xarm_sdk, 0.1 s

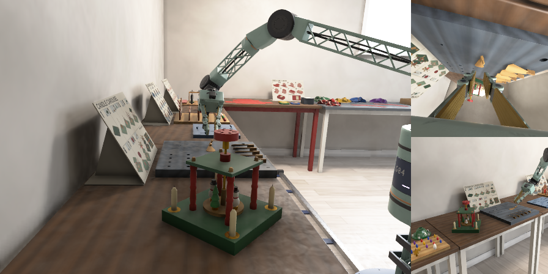R 836 -302 107, 1 85 -53, -99 -5 -9, 26. Camera 917 1035 381, -4 -97 -22, -100 3 3
arm.set_servo_cartesian([835.5, -301.5, 107.3, -170.6, 57.6, -79.3])
arm.set_gripper_position(126)

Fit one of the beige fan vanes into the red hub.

arm.set_servo_cartesian([835.6, -300.6, 102.3, -170.6, 57.6, -79.8])
